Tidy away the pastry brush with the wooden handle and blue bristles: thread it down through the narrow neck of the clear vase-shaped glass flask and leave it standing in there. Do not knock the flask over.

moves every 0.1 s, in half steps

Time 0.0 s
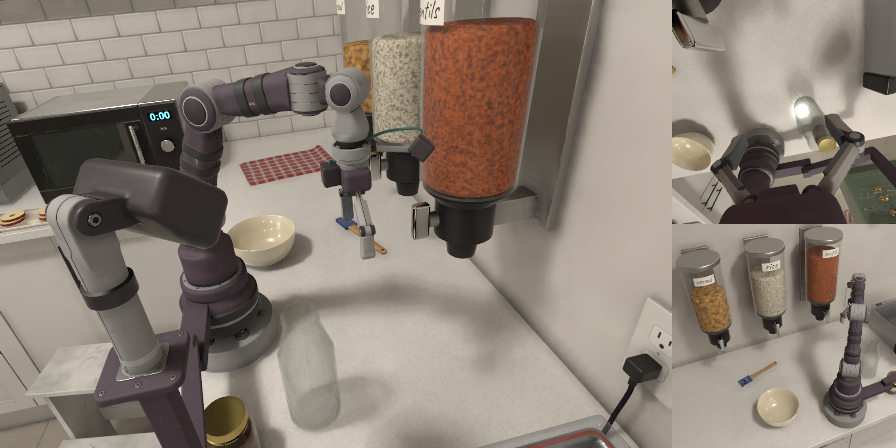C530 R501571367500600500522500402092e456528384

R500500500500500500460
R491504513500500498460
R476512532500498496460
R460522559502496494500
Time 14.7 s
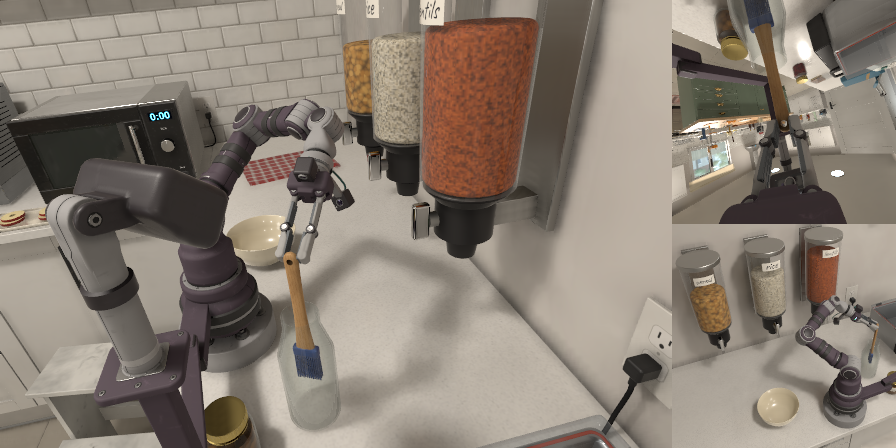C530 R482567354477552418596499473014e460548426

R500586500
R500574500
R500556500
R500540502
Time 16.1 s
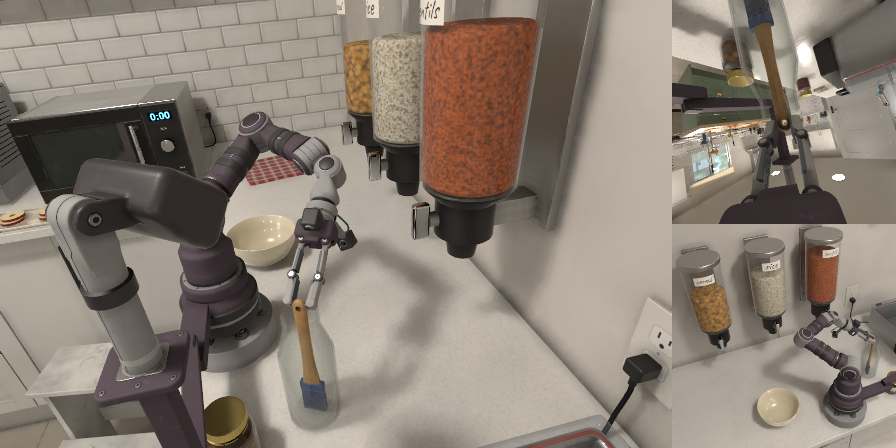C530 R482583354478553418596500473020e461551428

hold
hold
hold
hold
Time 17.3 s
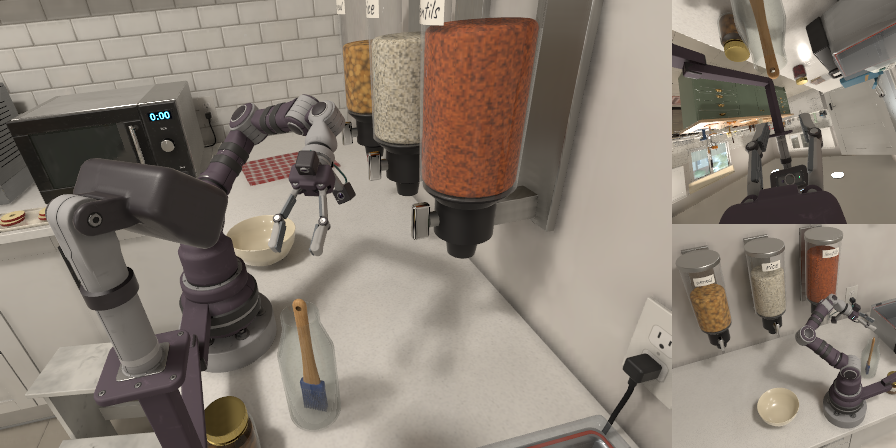C530 R483562356478553418596499473040e458547426

hold
hold
hold
hold
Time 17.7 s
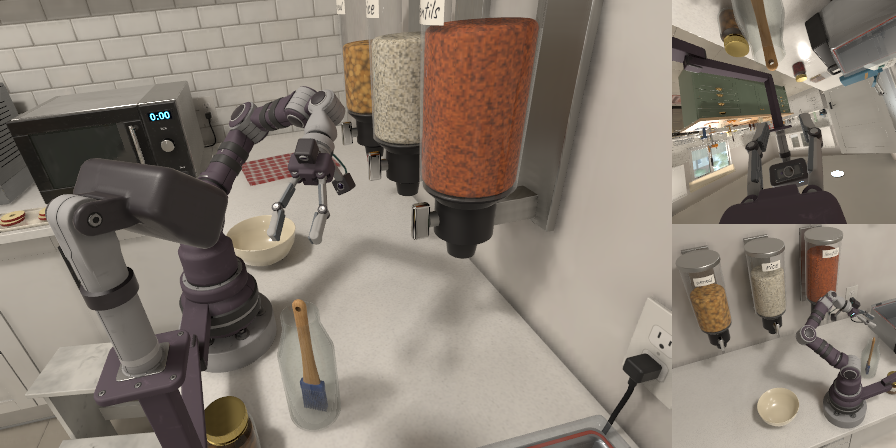C530 R483560357478553418596500473040e458546426

hold
hold
hold
hold
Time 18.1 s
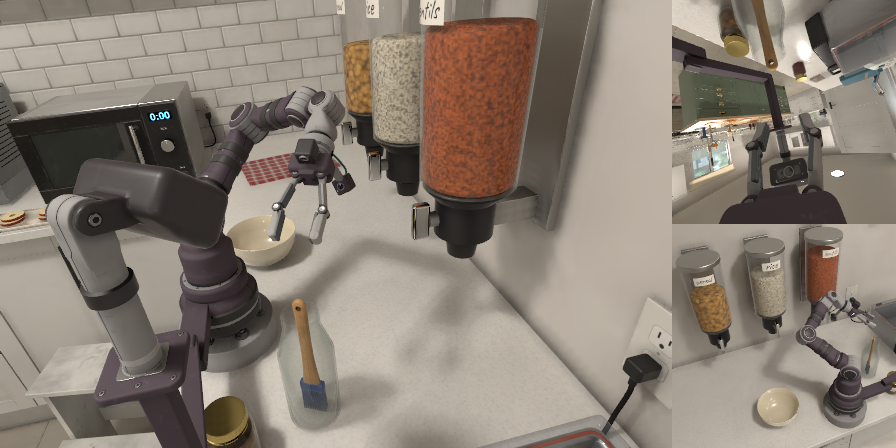C530 R483560357477553418596500473040e458546426

hold
hold
hold
hold
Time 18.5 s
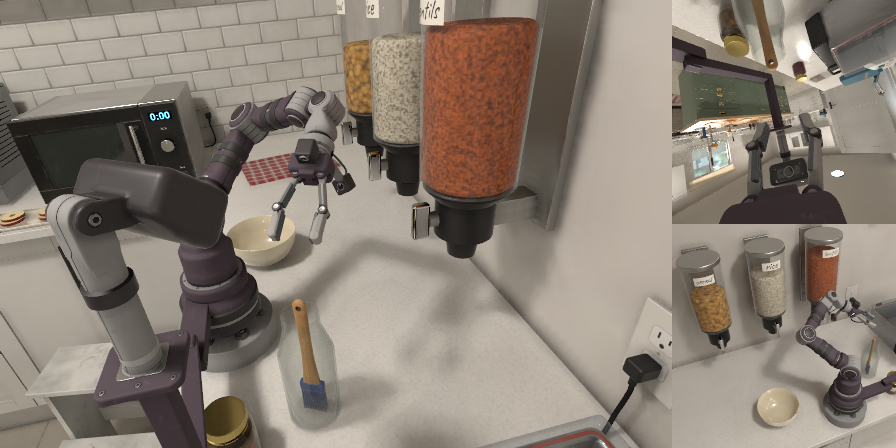C530 R483560357477553418596500473040e458546426

done
